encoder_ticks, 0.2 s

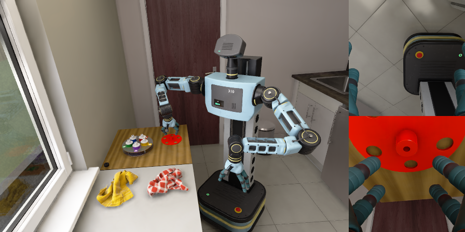R joints 74 88 -95 137 82 -98 110, 235 -344 770, -35 -21 -91, 51 -86 0, 54, tips 19 -35 131, 19 35 131, -19 35 131, -19 -34 131. L joints 42 53 -60 119 -119 93 -33, 390 198 718, 0 0 -100, 0 -100 0, 112, tips 19 66 131, 19 -66 131, -19 -66 131, -19 66 131. Torso joints 578. Base. Camera 1186 568 1493, -67 -61 -42, -65 76 -8
2884,3051,967,3609,2976,928,3297,54,19,-35,131,19,35,131,-19,35,131,-19,-34,131,2525,2653,1360,3397,696,3103,1676,112,19,66,131,19,-66,131,-19,-66,131,-19,66,131,578,0,0,2048

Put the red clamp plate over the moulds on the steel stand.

2877,3048,962,3604,2966,937,3295,39,19,-23,131,19,23,131,-19,23,131,-19,-22,131,2525,2653,1360,3397,696,3103,1676,112,19,66,131,19,-66,131,-19,-66,131,-19,66,131,578,0,0,2048
